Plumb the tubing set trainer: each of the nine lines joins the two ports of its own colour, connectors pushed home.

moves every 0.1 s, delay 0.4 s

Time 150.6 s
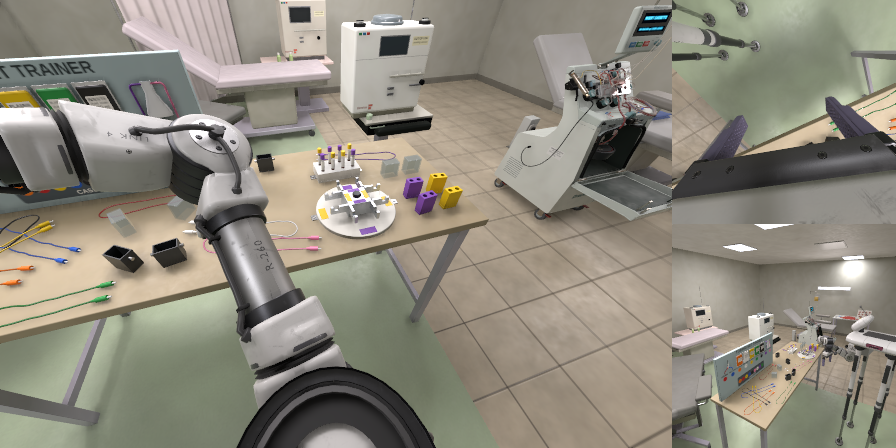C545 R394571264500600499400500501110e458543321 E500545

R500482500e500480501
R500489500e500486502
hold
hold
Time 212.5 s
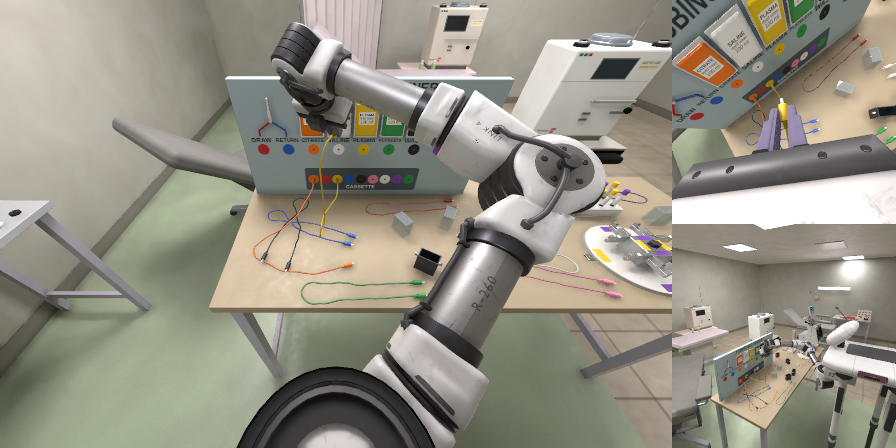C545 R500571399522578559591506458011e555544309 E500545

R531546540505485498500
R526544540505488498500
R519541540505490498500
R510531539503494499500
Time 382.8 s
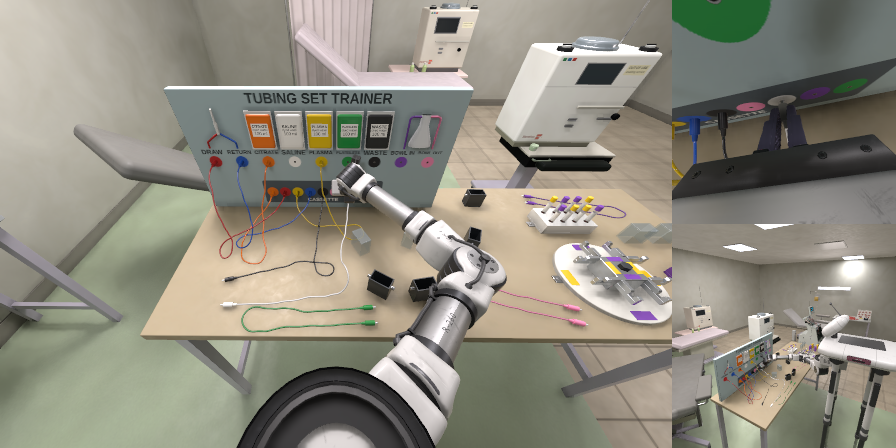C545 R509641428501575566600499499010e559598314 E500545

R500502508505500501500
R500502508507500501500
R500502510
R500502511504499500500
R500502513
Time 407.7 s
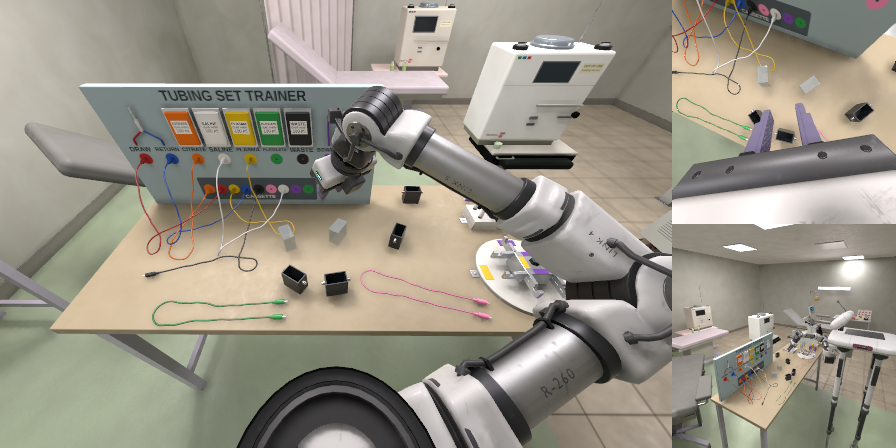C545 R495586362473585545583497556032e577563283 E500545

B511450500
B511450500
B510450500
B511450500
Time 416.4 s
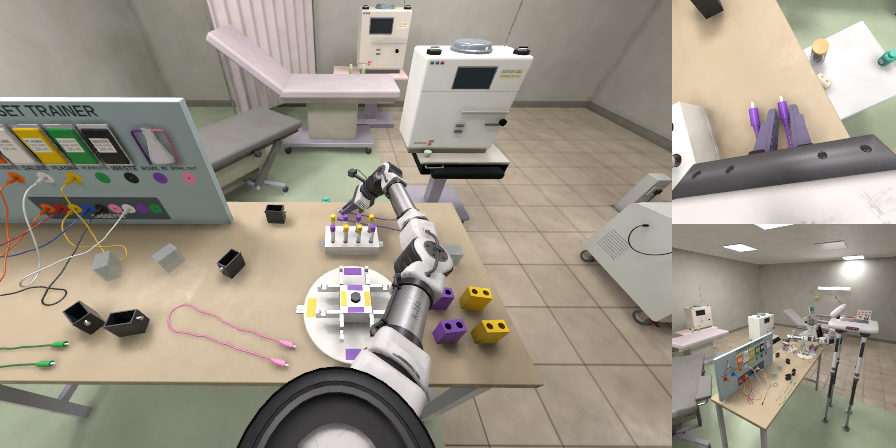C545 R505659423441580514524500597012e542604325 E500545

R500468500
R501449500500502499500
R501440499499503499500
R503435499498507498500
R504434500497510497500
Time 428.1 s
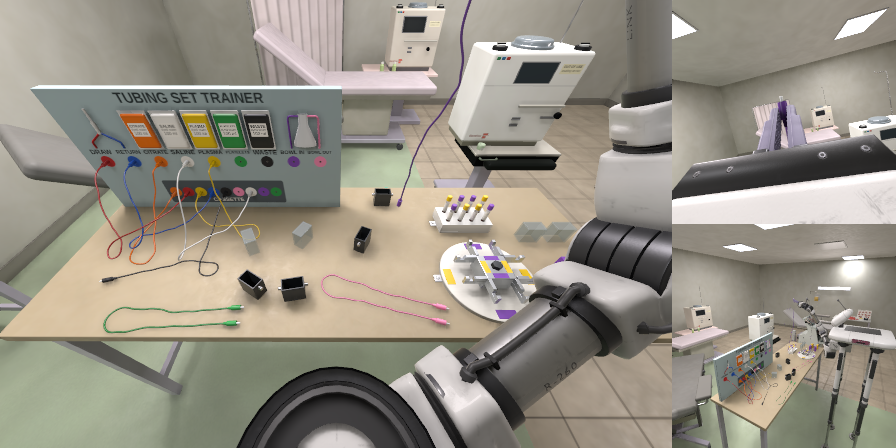C545 R552454385503462593600503498010e575552288 E500545

hold
hold
hold
hold
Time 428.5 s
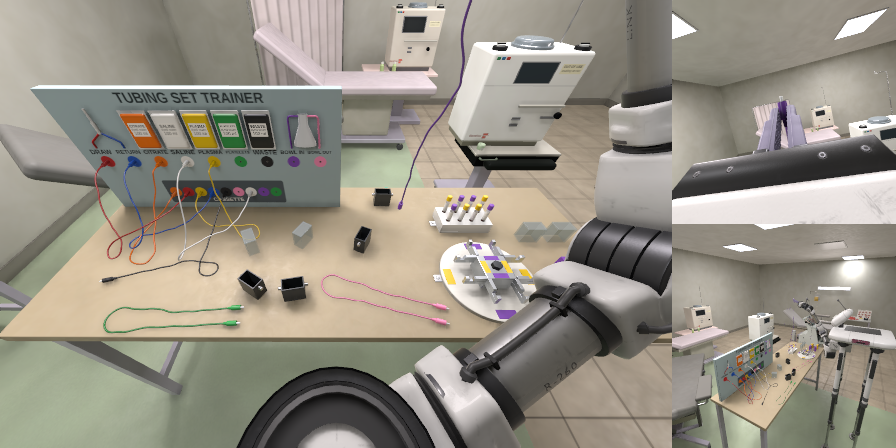C545 R552454385503462593600503498010e575552288 E500545

hold
hold
hold
hold
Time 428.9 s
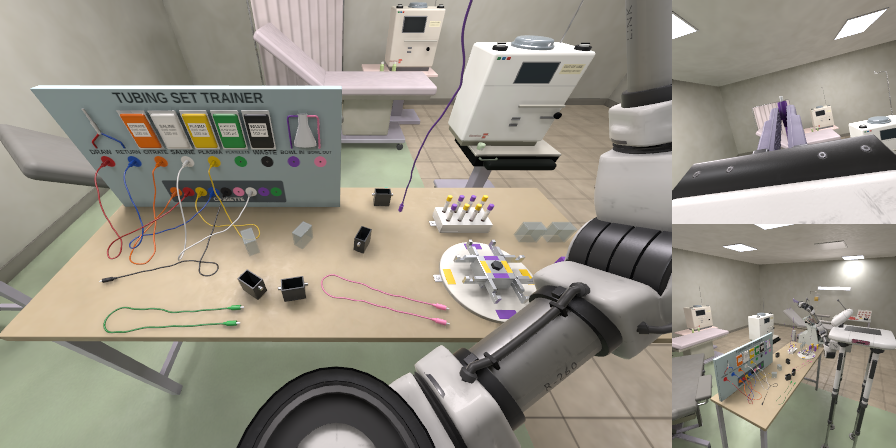C545 R552454385503462593600503498010e575552288 E500545

hold
hold
hold
hold
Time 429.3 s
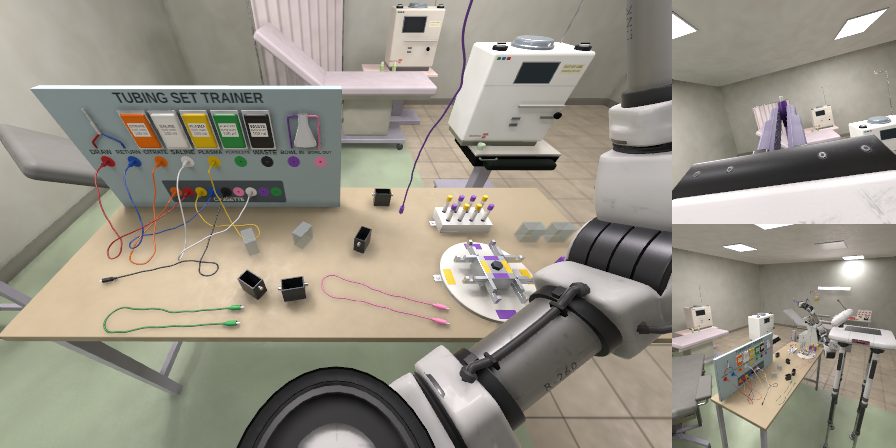C545 R552454385503462593600503498010e575552288 E500545

hold
hold
hold
hold
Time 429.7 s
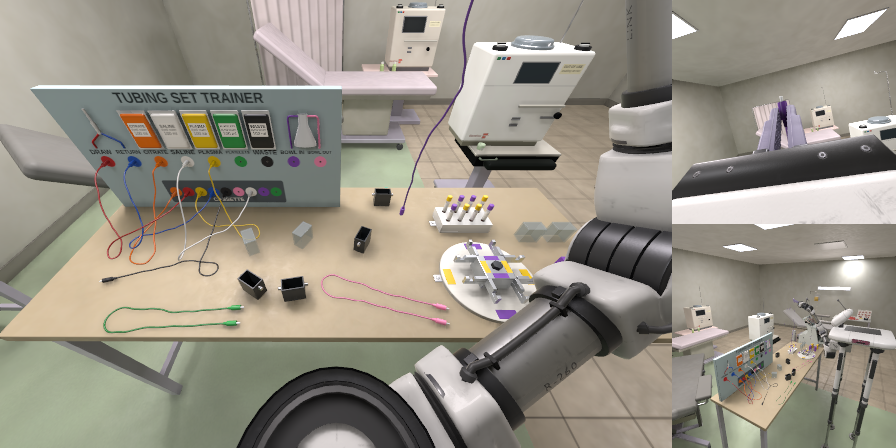C545 R552454385503462593600503498010e575552288 E500545

hold
hold
hold
hold
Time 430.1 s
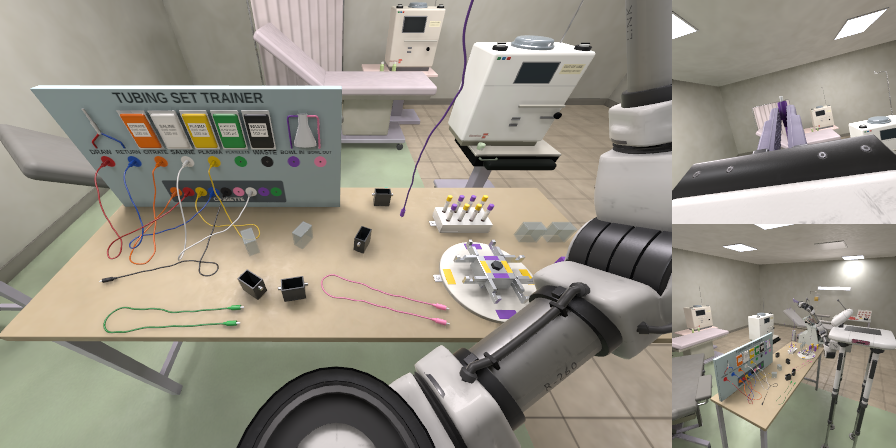C545 R552454385503462593600503498010e575552288 E500545

hold
hold
hold
hold
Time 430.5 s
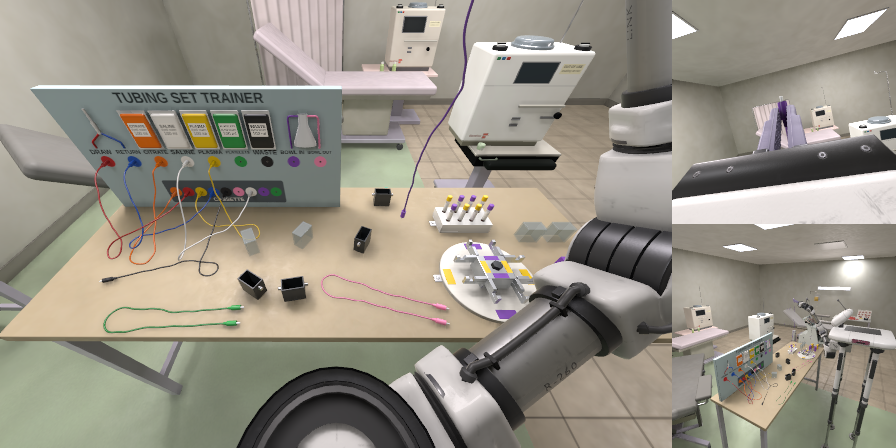C545 R552454385503462593600503498010e575552288 E500545

hold
hold
hold
hold
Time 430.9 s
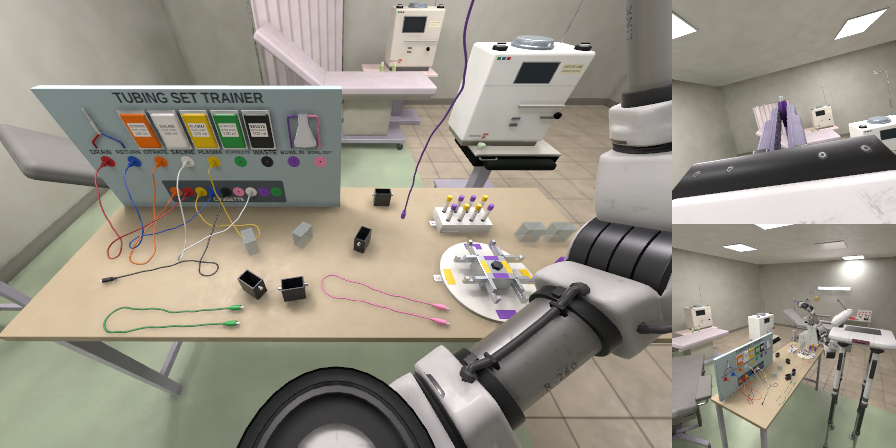C545 R552454385503462593600503498010e575552288 E500545

hold
hold
hold
hold
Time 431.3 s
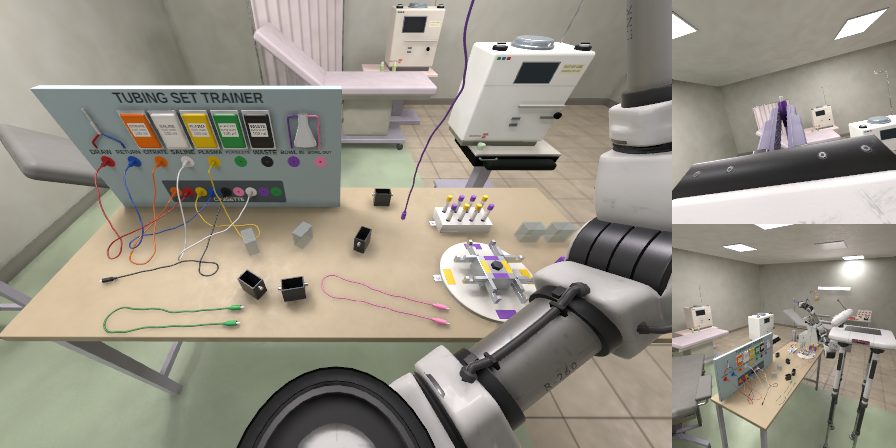C545 R552454385503462593600503498010e575552288 E500545

hold
hold
hold
hold
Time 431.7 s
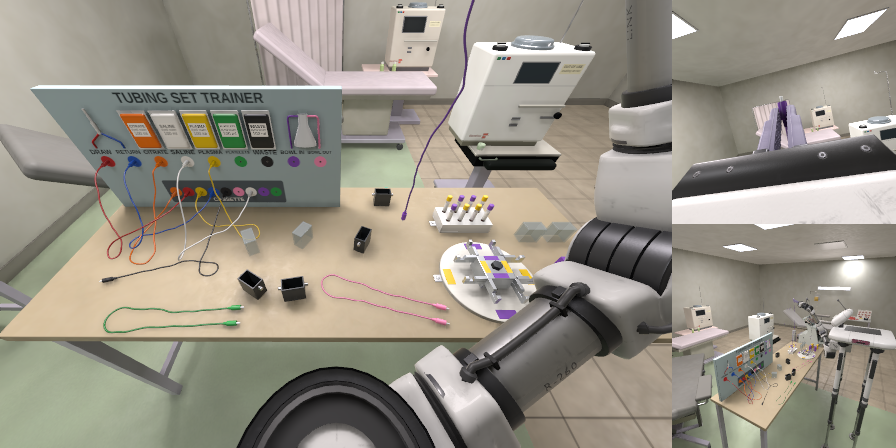C545 R552454385503462593600503498010e575552288 E500545

hold
hold
hold
R501515495500498495500
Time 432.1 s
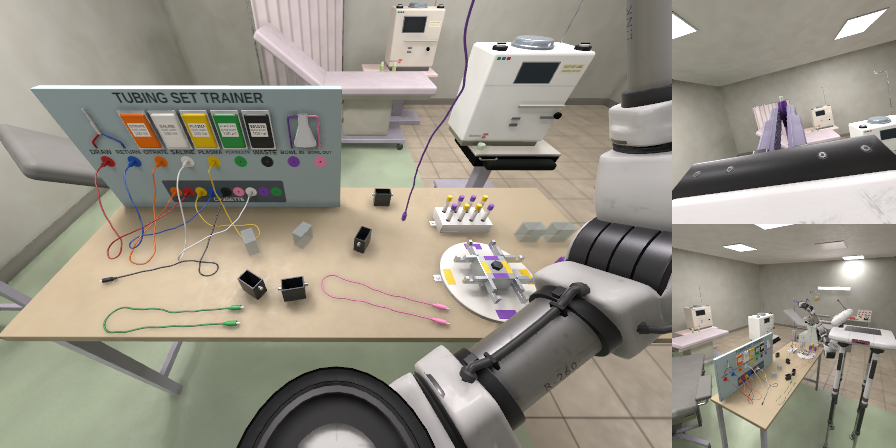C545 R552454385503462593600503498010e575552288 E500545

R501532491498497490500
R503551489491495486500
R501562490484494483500
R499569495479492482500
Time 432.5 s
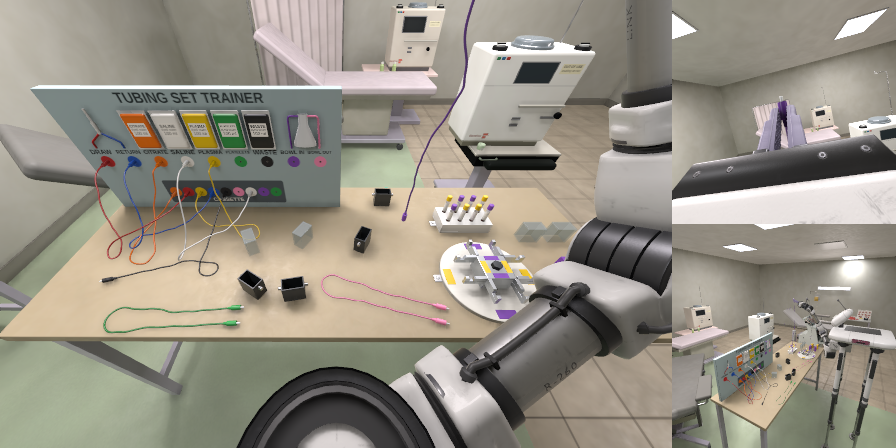C545 R552455385503462593600502498010e575553287 E500545

R496571504477490482500
R494570516477489483500
R492566526478488484500
R489560535480488485500
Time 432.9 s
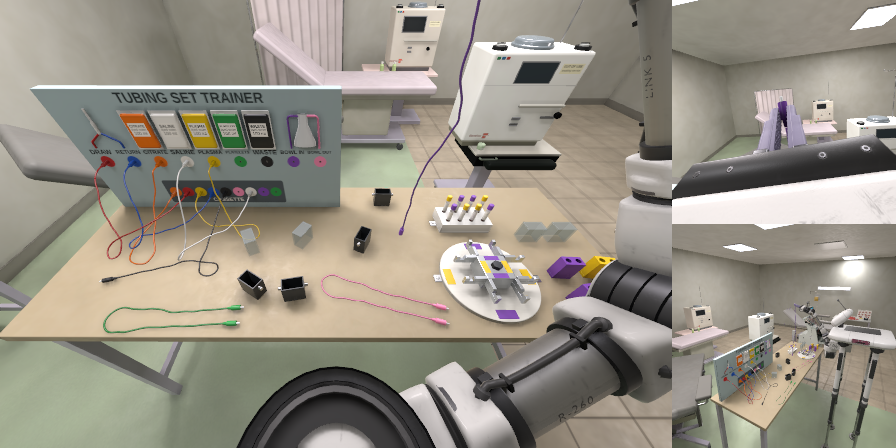C545 R553475380490476597598482506010e583563275 E500545

R488555540482487486500
R487553543483486486500
R487552542483485487500
R483552538483485488500
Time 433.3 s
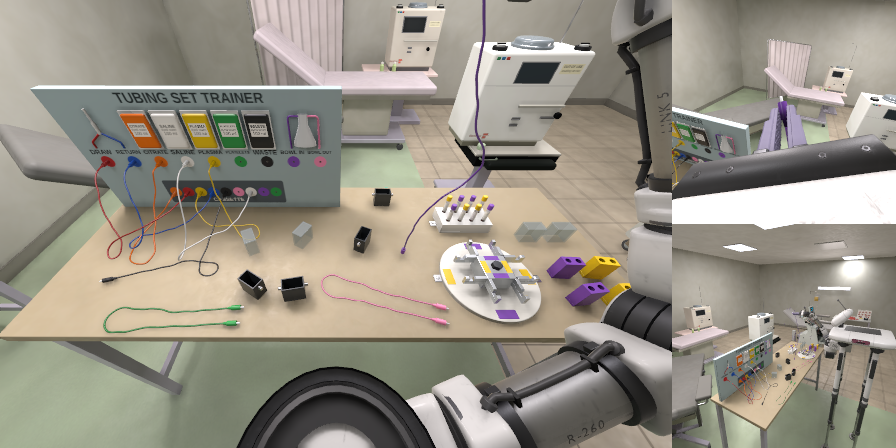C545 R550503387473511596589466529010e582565277 E500545

R478553533483485490500
R473555526482487492500
R469556520481490495500
R464555511482495497500
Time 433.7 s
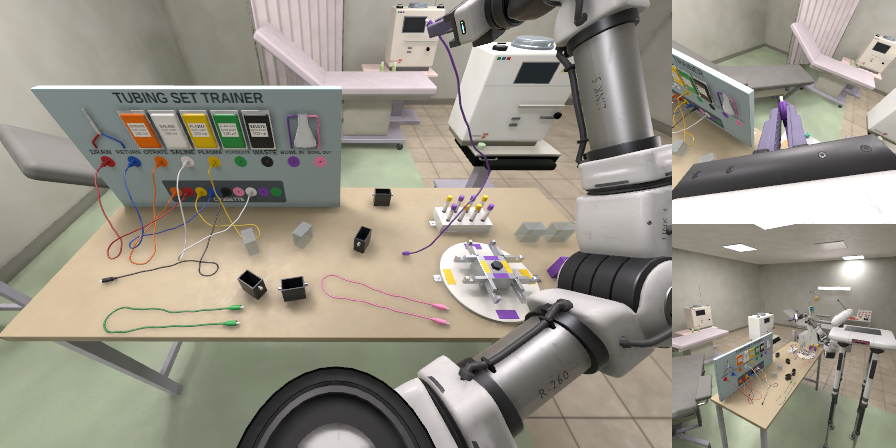C545 R545522402461536585576461552010e578564289 E500545

R459554504482498498500
R457553499482499499500
R456551496483499500500
R456551495485499500500
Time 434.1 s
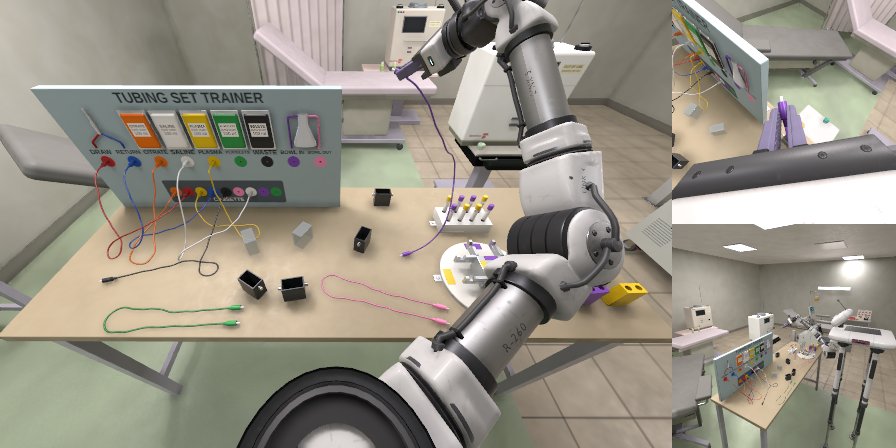C545 R535544414452559564560470574010e568562303 E500545

R455550494488499500500
R455550495491499500500
R455549496494499500500e492524511
R456549497496499500500e491526511
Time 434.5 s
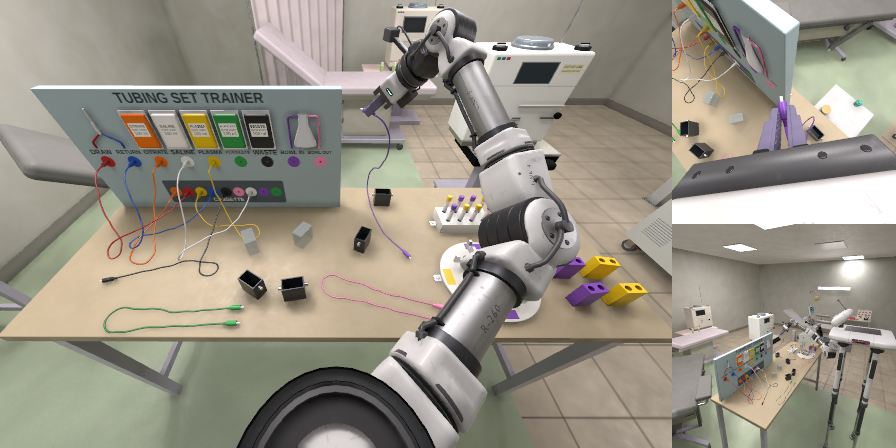C545 R518566414451574547558488580010e564566310 E500545

R455548498
R454548498500499500500
R453546498
R453546499500504500500
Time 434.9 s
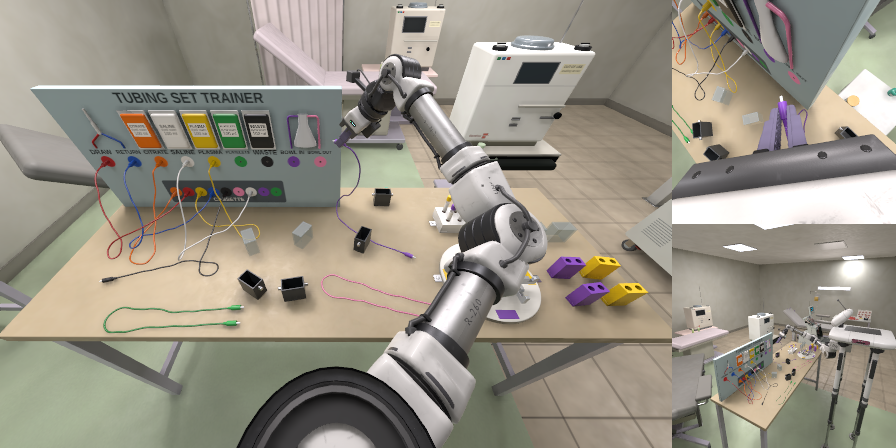C545 R499586412451579535557499582010e560574314 E500545

R452544501500509500500
R451543502500514500500
R450541503500516500500e476514515
R449539504500519500500e470512518
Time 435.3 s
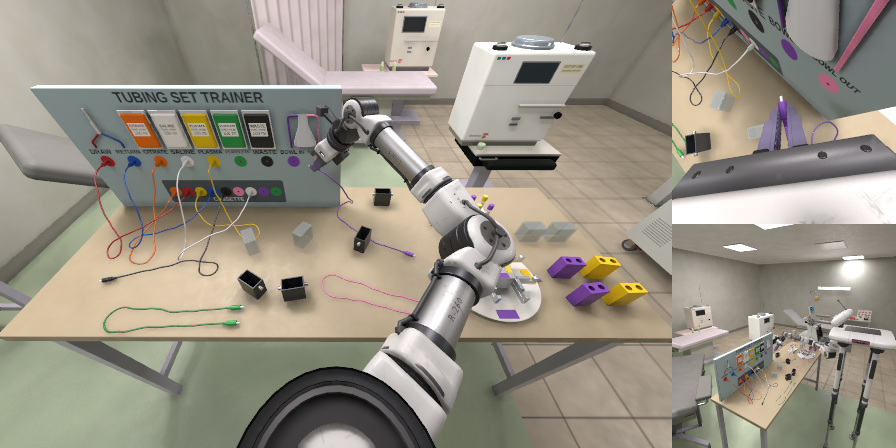C545 R478608411450580534556500583010e555585319 E500545

R450537506501521500500
R456530507501526500500
R464522508500530501500
R472515509500532501500
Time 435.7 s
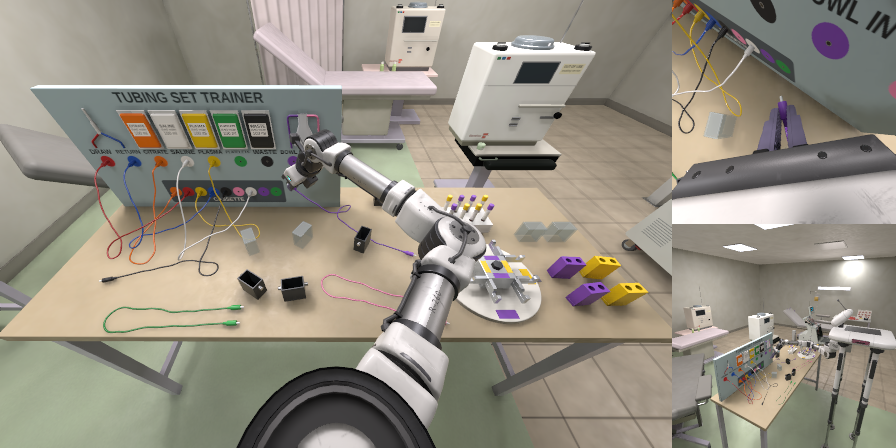C545 R458625412458580542571500571010e545591326 E500545

R477511509500531500500
R481508512501527500500
R483507514501523500500
R488506514500517500500
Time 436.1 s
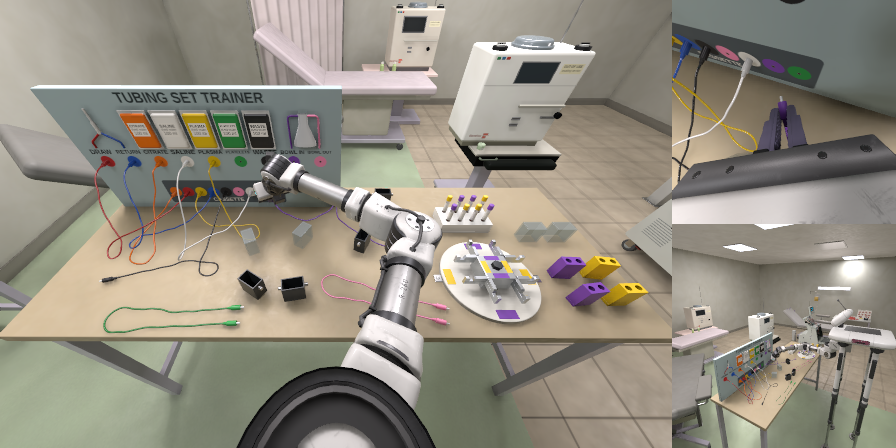C545 R443636415473580554589500546010e533591332 E500545

R492504512500512500500
R497502508500507500500
hold
hold
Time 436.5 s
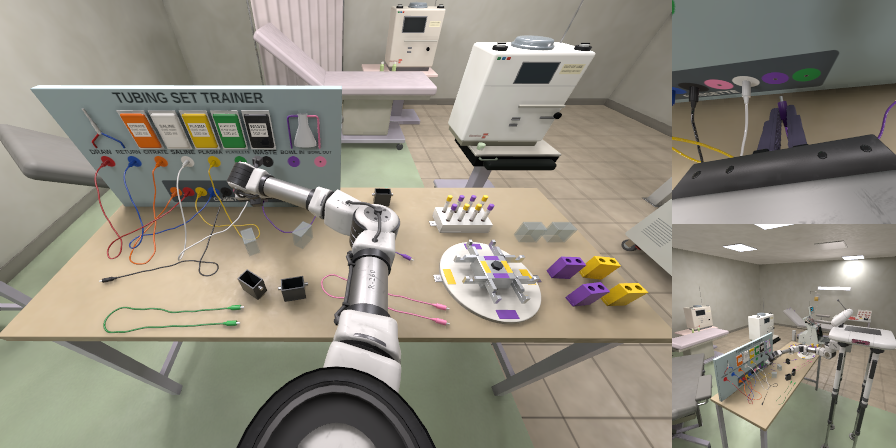C545 R433640420496580560600500506010e511592338 E500545

hold
hold
R500500504
R500500508
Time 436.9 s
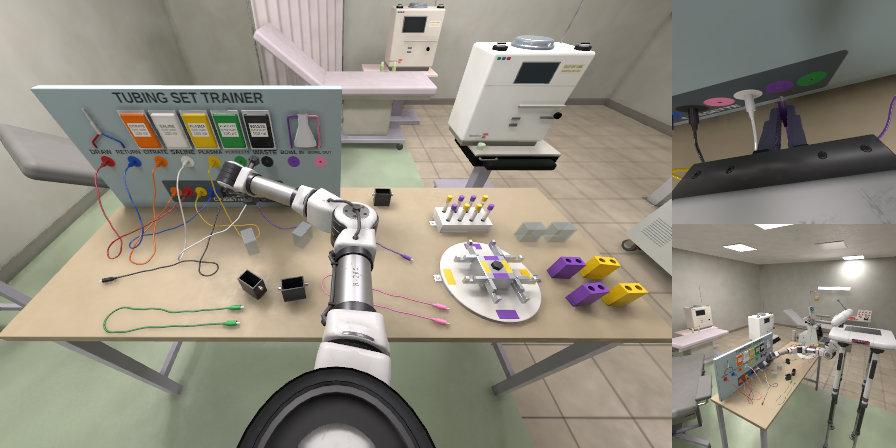C545 R432641422502580560600500497010e507592338 E500545

R500500509
R500500506
R500500505
R500500505
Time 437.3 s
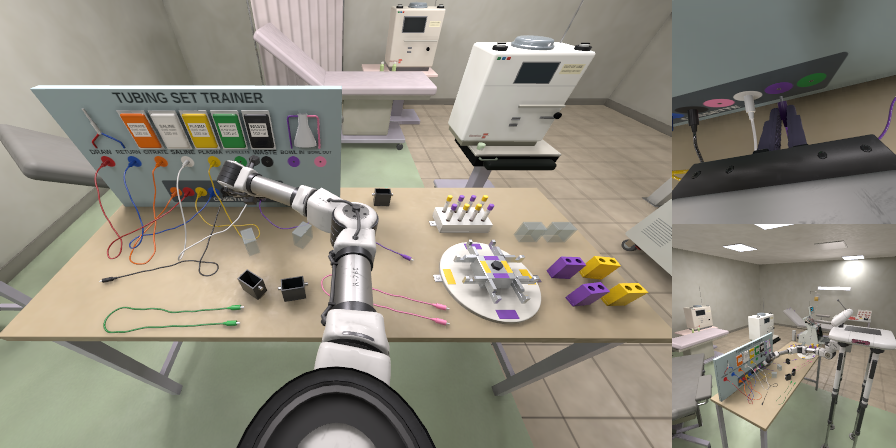C545 R432641423502580560600500497010e507592338 E500545

R500500505
R500500506
R500501507
R500501508
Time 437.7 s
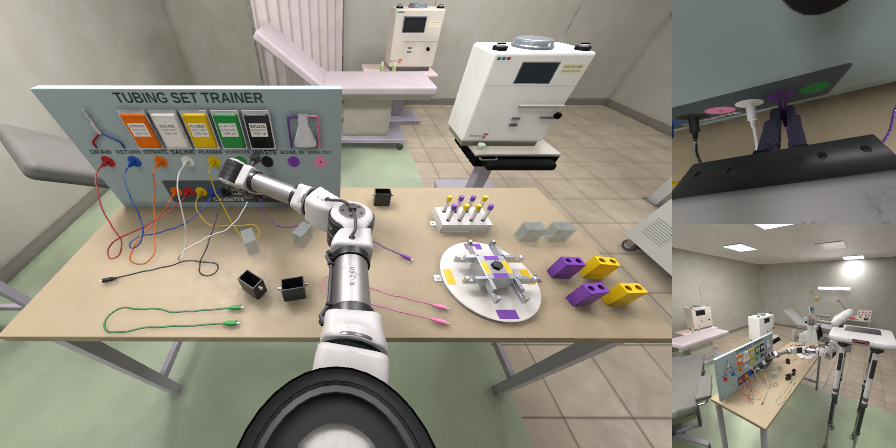C545 R432641426502580560600500498010e505592339 E500545

R500501508
hold
hold
R501501509502500501500
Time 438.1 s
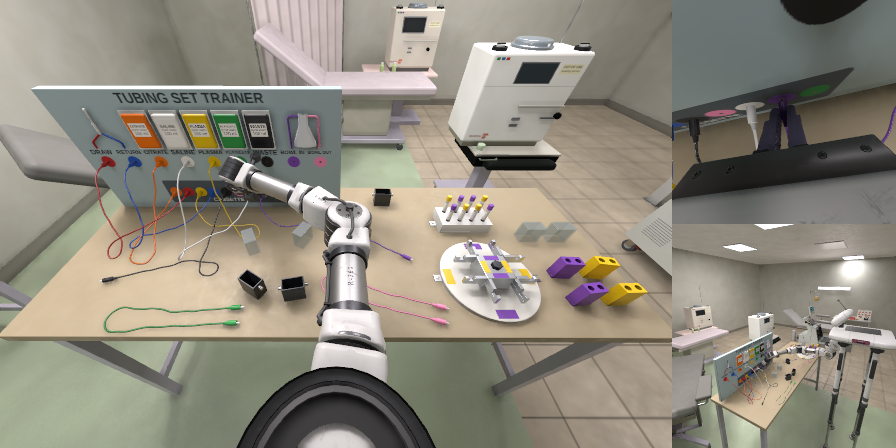C545 R432641427502581559600499497010e504591339 E500545

R501501511
R501501511
R501501510
R501501512
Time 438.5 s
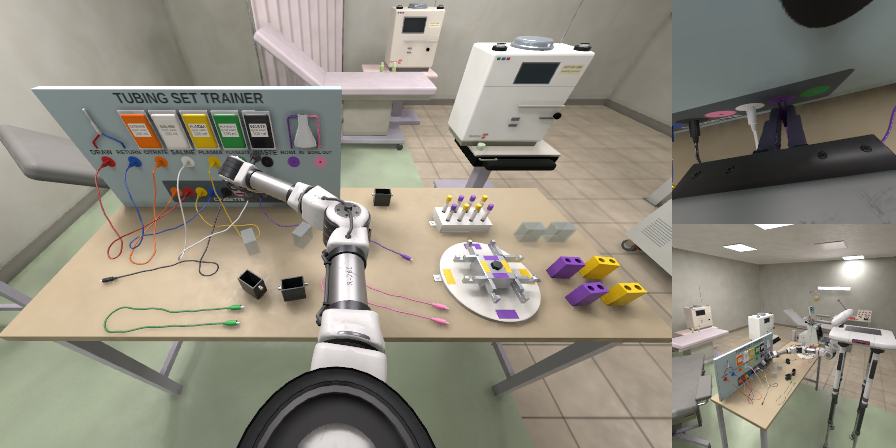C545 R432641428502581559600499497010e503591339 E500545

R501502513
R501502514
hold
hold
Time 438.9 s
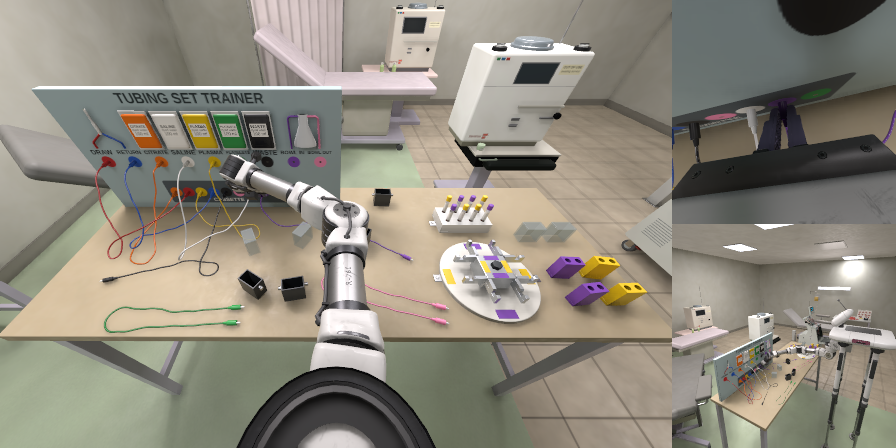C545 R432642429502581558600500497010e502591339 E500545

R501501509
R501500504
R501500502
R501499500
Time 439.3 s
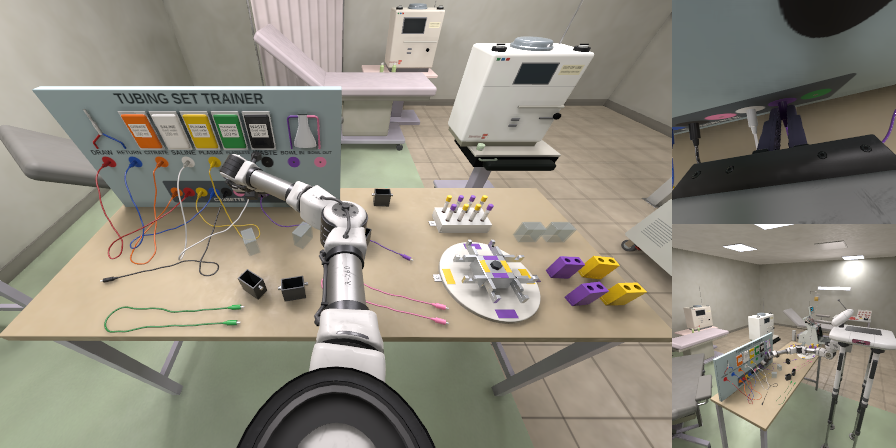C545 R432642429502582558600500497011e502591340 E500545

R501499500
hold
hold
R500499500500500500521
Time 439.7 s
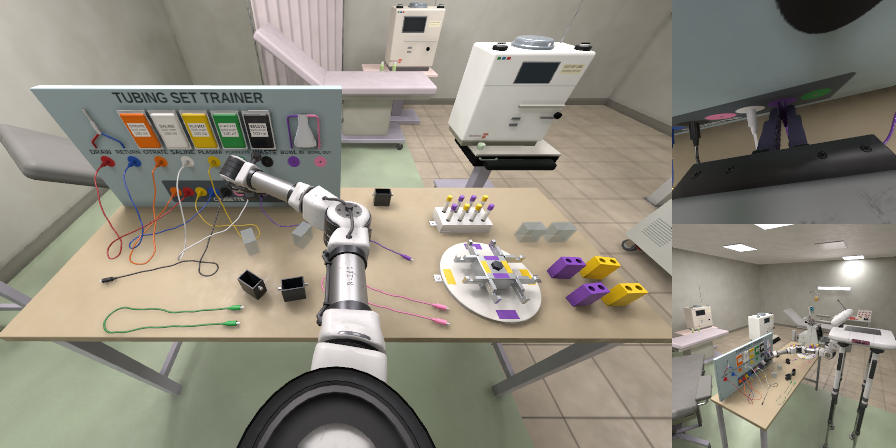C545 R432642428501580559600500498011e504591339 E500545

hold
hold
hold
hold
hold
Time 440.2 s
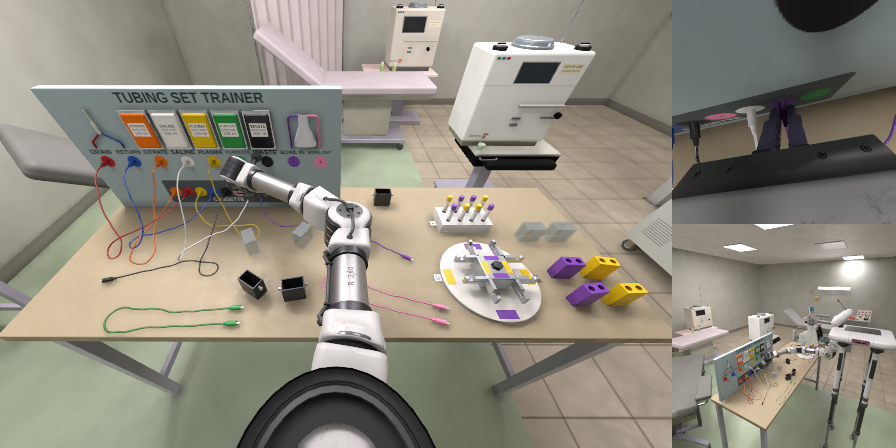C545 R432641428501580560600500498014e504591339 E500545

R503495495
R508486487
R521481479499503501500
R538485474496508502500
R551492474493515504500
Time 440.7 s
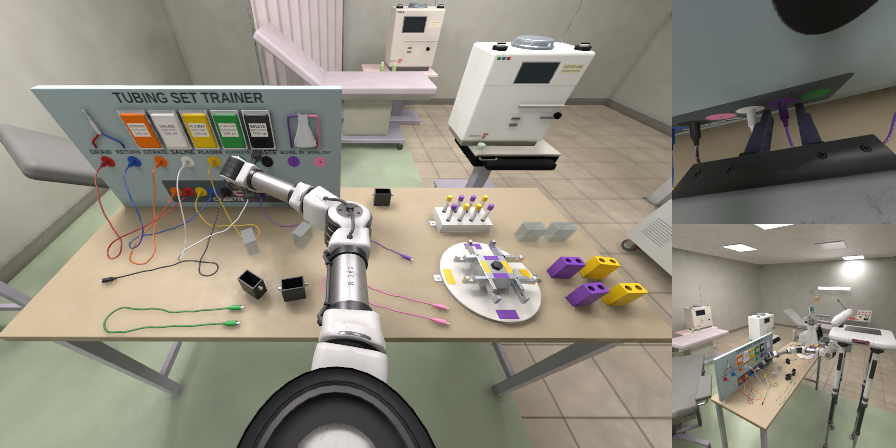C545 R432641428501580560600500498032e504591339 E500545

R554497475490522506500
R553500476488527506500
R553502477488530505500
R553503478489531504500
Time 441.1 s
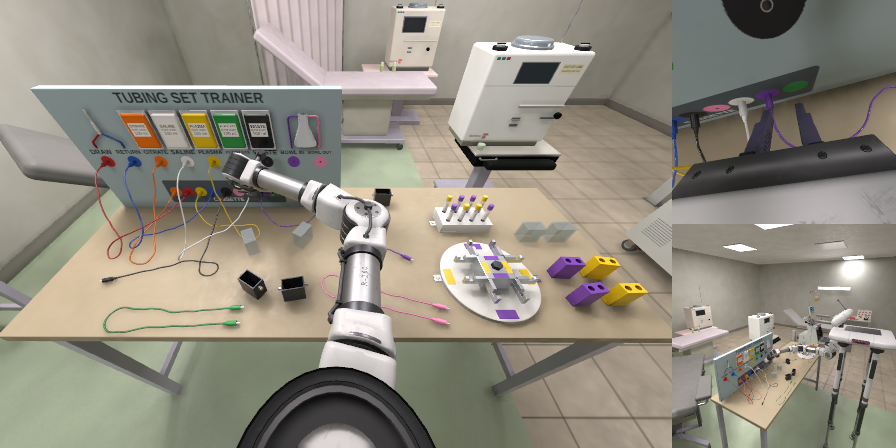C545 R443635419504582558600502491032e519590337 E500545

R553503477489532503500
R553503477490532501500e520498492
R553503477492532499500e521483493
R553502478493532497500e521471493
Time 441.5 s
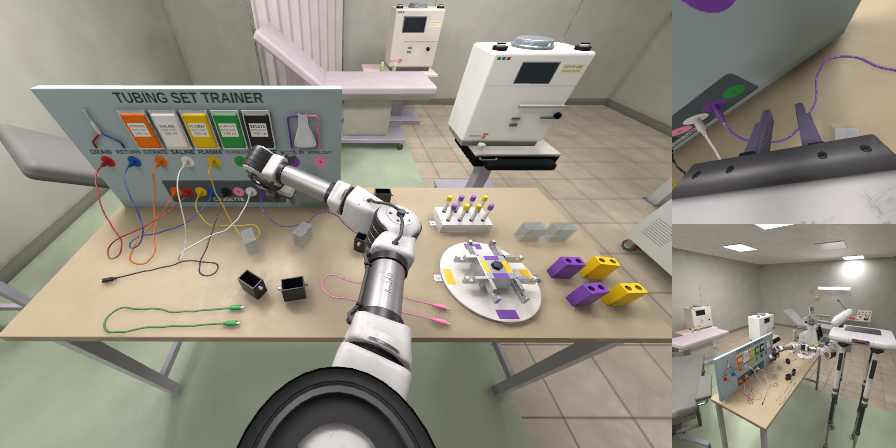C545 R464635410515590542589506455032e530591333 E500545

R553501478494533496500e521464492
R553501477495533495500e518463491
R552500477496532493500e515461490
R552500477497531491500e510461491
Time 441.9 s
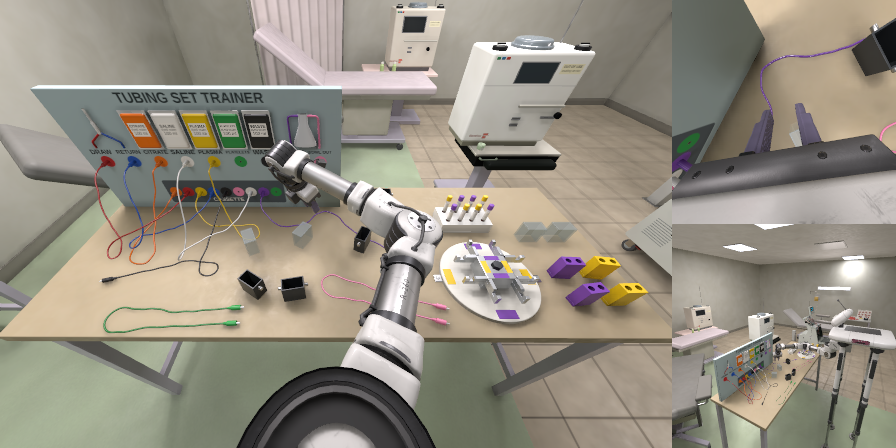C545 R482636402526594524566501424032e536589330 E500545

R551499478498531490500e506461491
R552500478499531489500e505470492
R551500478499530487500e503477493
R552502478500529485500e502482494
